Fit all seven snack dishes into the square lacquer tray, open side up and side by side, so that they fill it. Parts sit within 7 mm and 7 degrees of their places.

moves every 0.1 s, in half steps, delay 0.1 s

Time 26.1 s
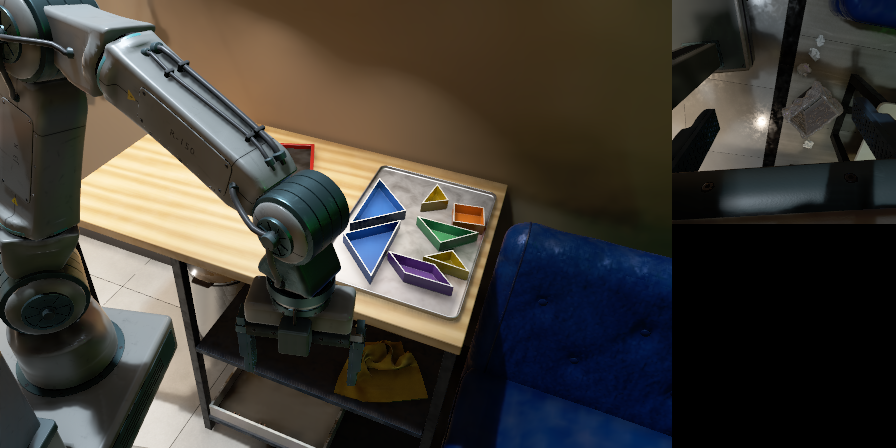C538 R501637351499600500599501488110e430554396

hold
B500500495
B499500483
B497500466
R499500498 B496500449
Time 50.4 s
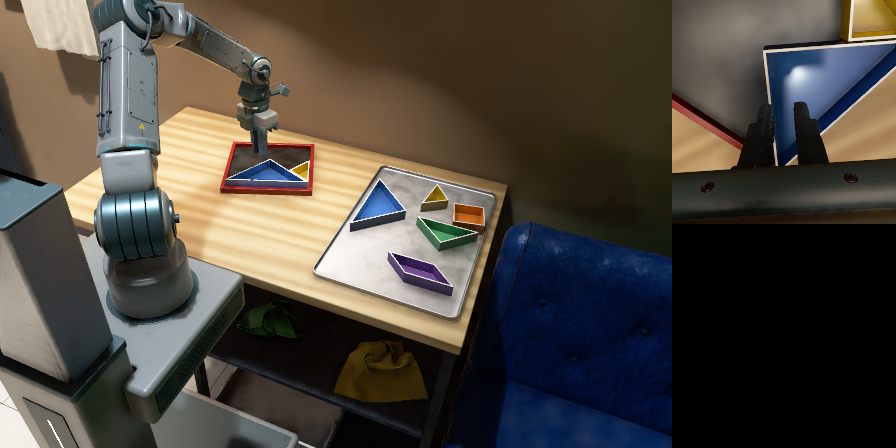C538 R461691559503600499574497433016e413585501

R624500462505484496500e572490498
R629500458507484496500e580494496
R629500458507482496500e584496494
R631498458505482496500e586500494
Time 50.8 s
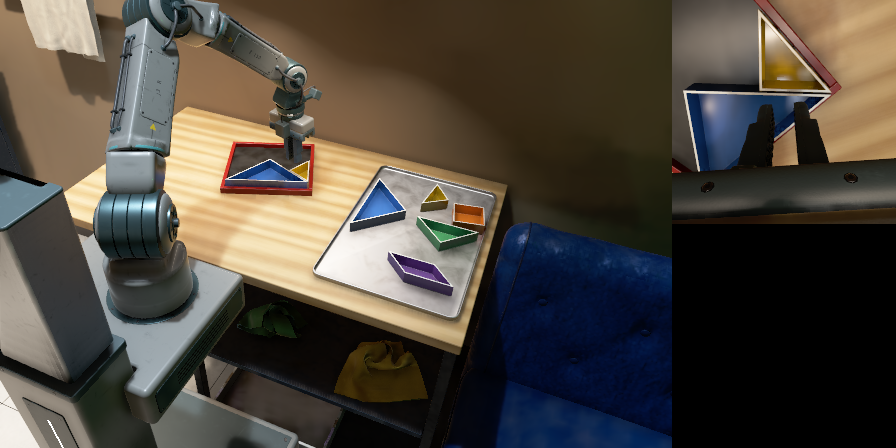C538 R486690551505600503581498441016e428583500

R631498458506482498500e589506491
R631500458508484498500
R629500458507484496500
R630498460507482496500
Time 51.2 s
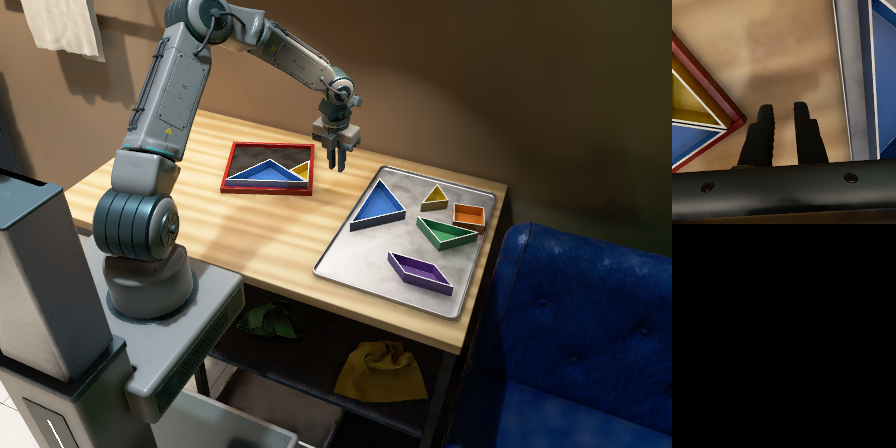C538 R514690542506599509588499452016e447584498

R630498460507482496500
R631498458508484498500e593532477
R629498458508484498500
R628502459506482498500
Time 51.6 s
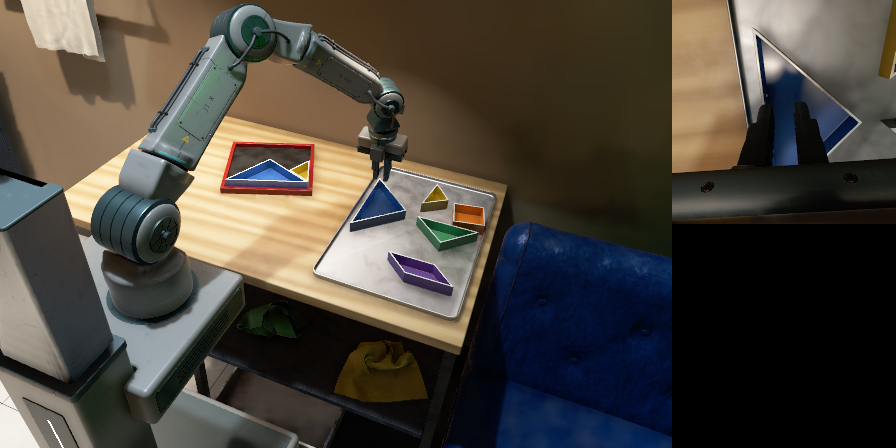C538 R542690533506599514593499464016e468589493

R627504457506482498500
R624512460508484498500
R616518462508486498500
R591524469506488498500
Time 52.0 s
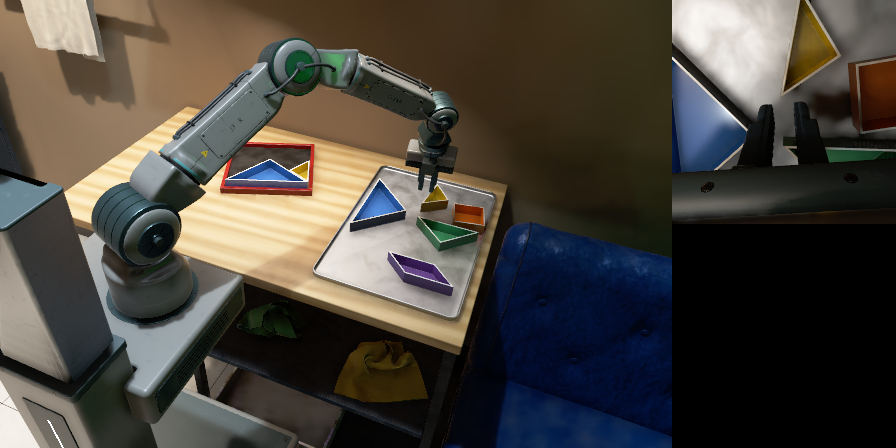C538 R569691525505598520597500476016e489601485

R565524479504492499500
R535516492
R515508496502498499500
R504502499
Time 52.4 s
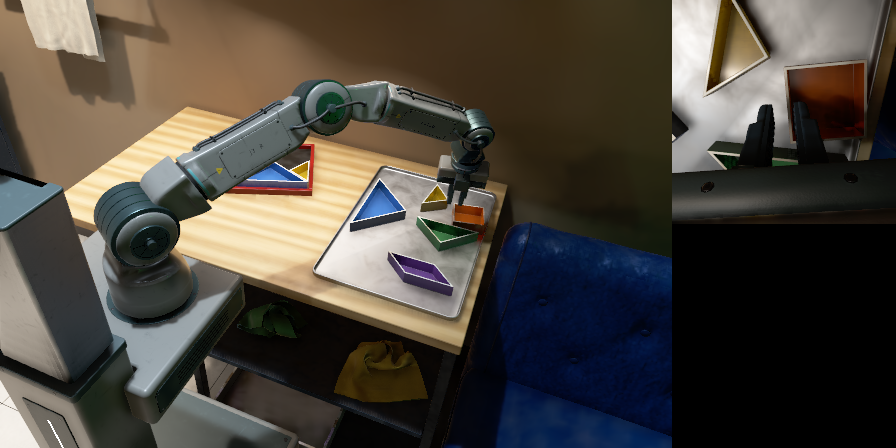C538 R584696520503597523598501482016e501615478

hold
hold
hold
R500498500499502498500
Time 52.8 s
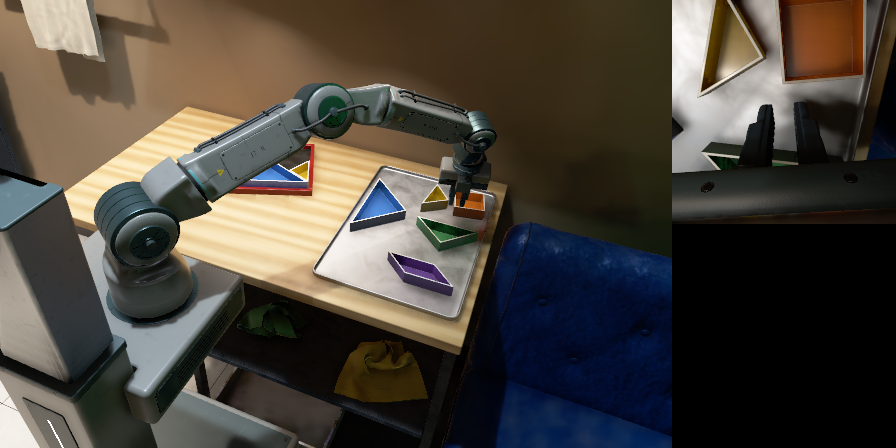C538 R584696520503597523598501483016e502615478

R502498501500508500500
R503498503502518499500
R507500504504530499500
R510500507508542498500e482490518
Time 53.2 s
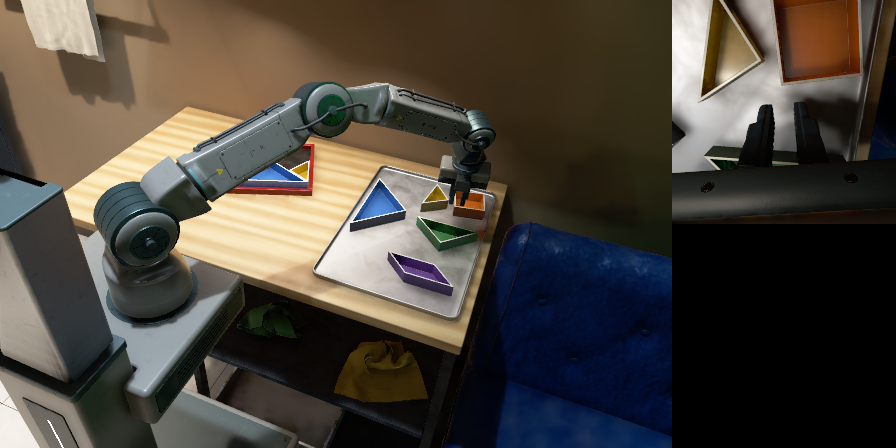C538 R585696520505597523597500476016e501615479

R513500509509552495500
R515500508507558496500
R517498508507560496500
R516498506507560494500
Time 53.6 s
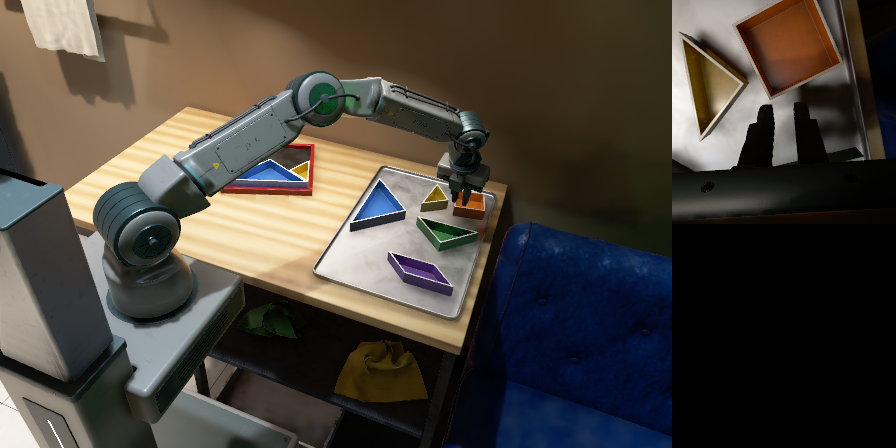C538 R587696522517596524582500443016e497612483

R514498506506560492500
R514498506504560493500
R516500506504562493500
R516500504504562491500
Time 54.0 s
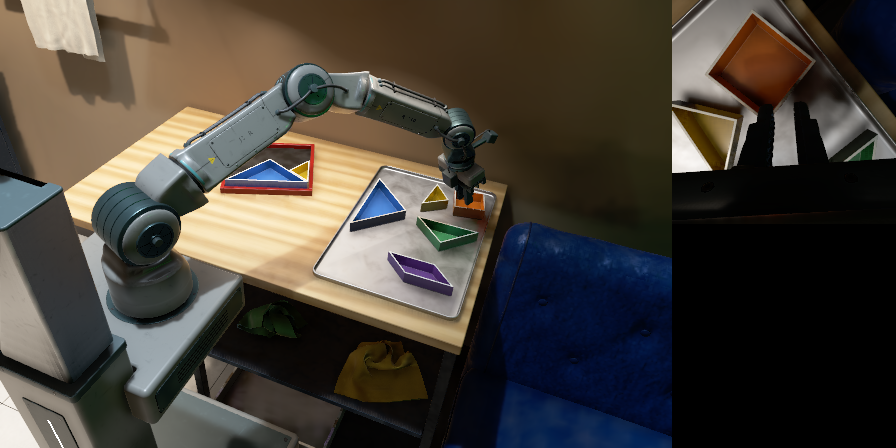C538 R591696523531593518550500413016e492613489

R513500502502560491500
R513500502502558491500
R513502502500554492500
R509500502500544494500
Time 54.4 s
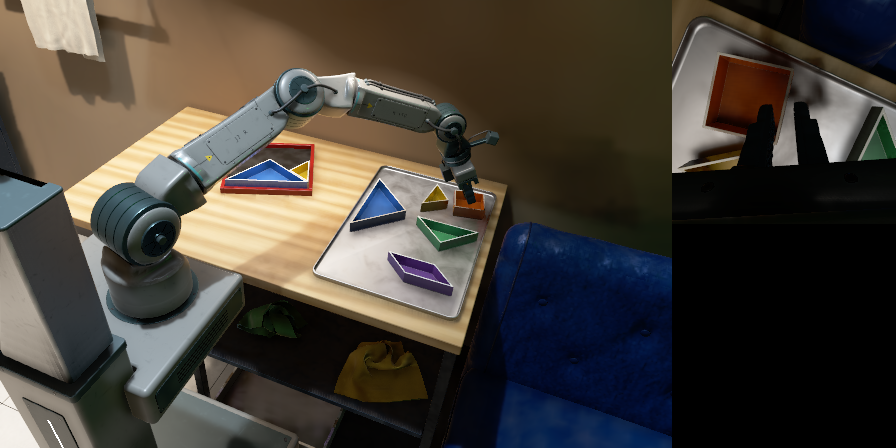C538 R594695523542591503508499400016e488620497

R506500500499530496500
R504498499499518498500
R502500499499508498500
hold
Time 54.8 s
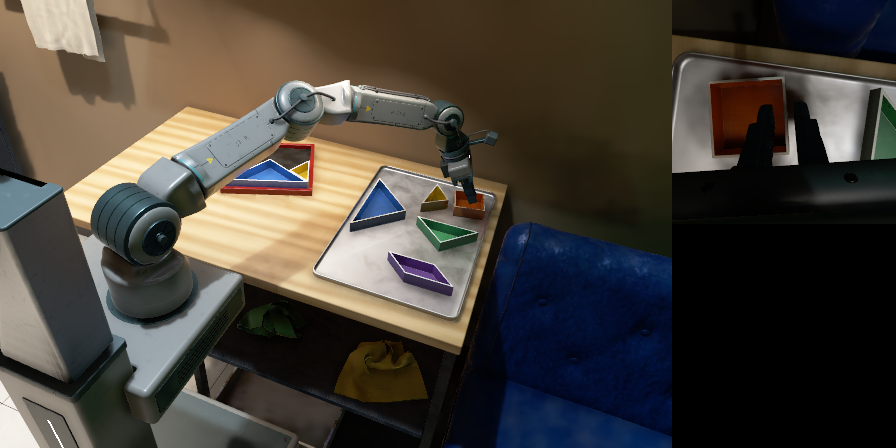C538 R596695524544589492484499401016e488627499

hold
hold
R498512499
R498524499e498516507
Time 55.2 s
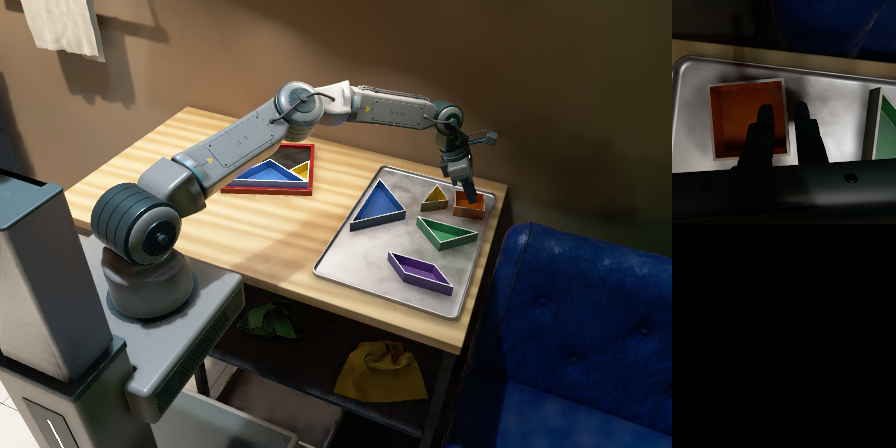C538 R596695524545589491483499402016e488627499

R500532500501498502500
R500534500
R502528499
R500524500
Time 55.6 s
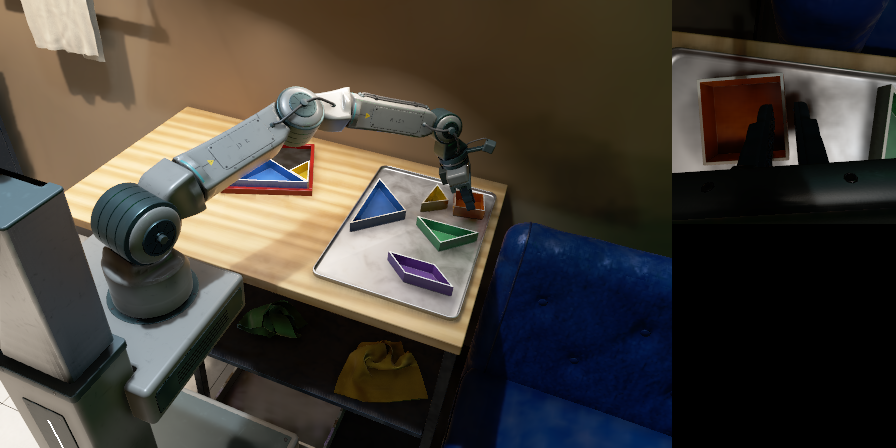C538 R596701523544589492483499401016e488631499

R500518500
R500512500
hold
hold
